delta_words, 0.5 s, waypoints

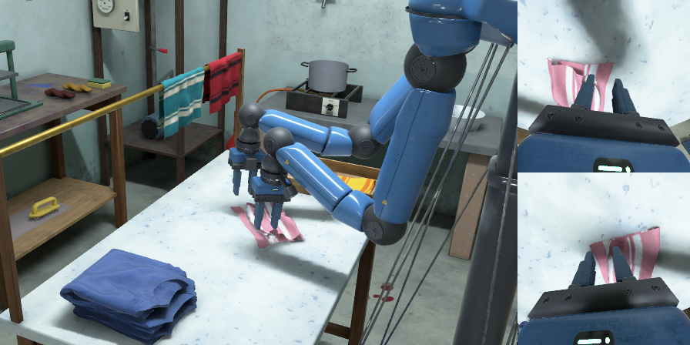R -12 700 1509, -6 100 -2, 95 7 29, 34. L 51 699 1310, -9 100 1, -96 -8 -29, 34. Base. Camera 759, 2 39 92, 100 -5 0

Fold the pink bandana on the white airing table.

R right 78 down 10 away 24 ccw 2 tipright 1 open 3 L right 79 down 10 away 29 tipaway 1 ccw 1 tipright 1 B500500500
